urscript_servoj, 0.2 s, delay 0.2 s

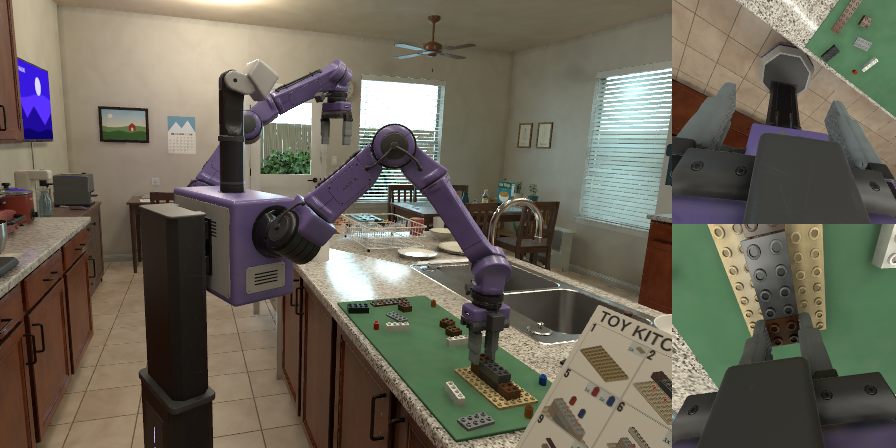R joints 148 25 -39 104 16 -42 75, 371 -551 56, 1 0 -100, -92 40 -1, 30. L joints 154 -3 33 39 56 -158 95, 480 96 526, 0 0 -100, 0 -100 0, 94. Torso joints 810. Base. Camera -520 -1046 523, 65 74 -18, 75 -66 3
servoj([2.5917, 0.4360, -0.6801, 1.8225, 0.2748, -0.7314, 1.3137]) # right
rq_move(173) # right
servoj([2.6847, -0.0574, 0.5801, 0.6801, 0.9794, -2.7618, 1.6530]) # left
rq_move(0) # left
set_torso([0.810])
set_base([0.000, 0.000, 0.0000])

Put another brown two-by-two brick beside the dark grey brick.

servoj([2.5893, 0.4385, -0.6799, 1.8170, 0.2758, -0.7379, 1.3152]) # right
rq_move(135) # right
servoj([2.6835, -0.0584, 0.5800, 0.6781, 0.9813, -2.7636, 1.6548]) # left
